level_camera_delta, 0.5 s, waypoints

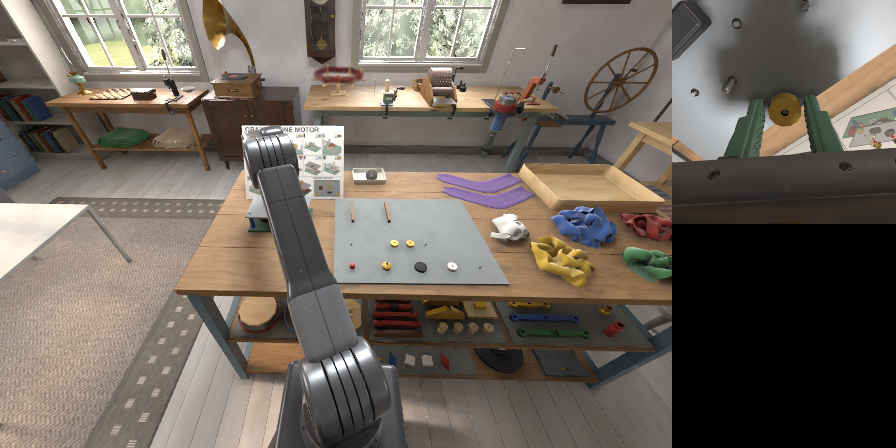R -208 589 844, 0 100 0, -82 0 57, 35. Base. Head 3 41. Camera 679, 0 66 75, 100 0 0

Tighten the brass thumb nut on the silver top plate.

R499500499500500500465 B500500500 E499500
